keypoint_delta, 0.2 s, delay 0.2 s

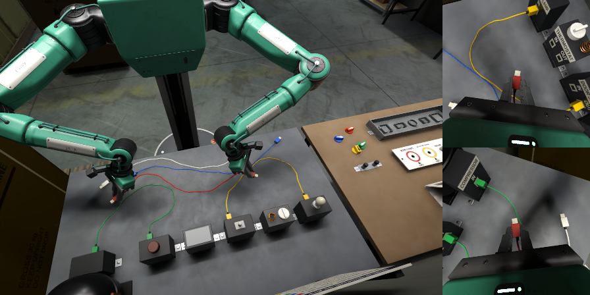R -394 737 299, -34 86 -38, -74 0 67, 17. L 113 734 396, 47 87 -15, -31 0 -95, 17. Base. Camera 831, 0 82 58, 100 1 0

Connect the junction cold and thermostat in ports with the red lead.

R587500495520500496539500464 L537500491485500486485500449 B500500500
